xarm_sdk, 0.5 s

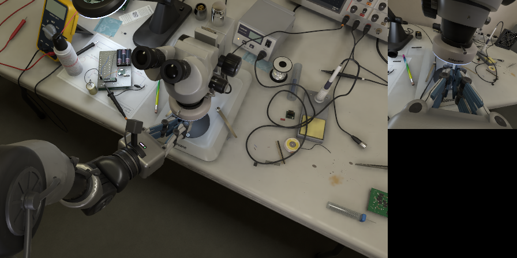R 663 118 76, 91 -25 -34, -27 -96 1, 7. Camera 375 -68 786, 37 20 -91, 46 -89 -1
arm.set_servo_cartesian([663.4, 117.9, 75.9, 179.0, -70.4, -14.5])
arm.set_gripper_position(52)

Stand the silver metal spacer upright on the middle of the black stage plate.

arm.set_servo_cartesian([694.6, 114.7, 61.1, 180.0, -71.1, -15.0])
arm.set_gripper_position(2)
